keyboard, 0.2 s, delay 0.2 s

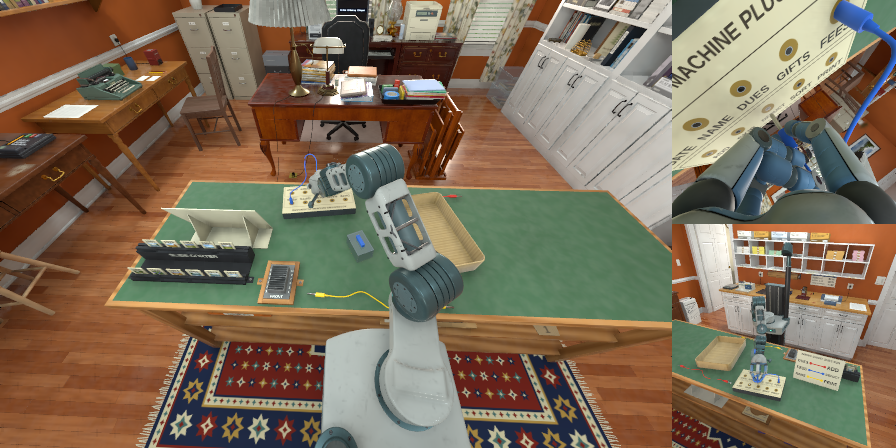R -80 657 768, -24 63 74, -21 -78 59, 0, tips 0 21 130, 14 0 160, 0 -18 95, -13 0 160. Base. Head 1 51. Camera 752, 0 77 63, 100 0 0

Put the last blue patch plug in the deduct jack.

> f6
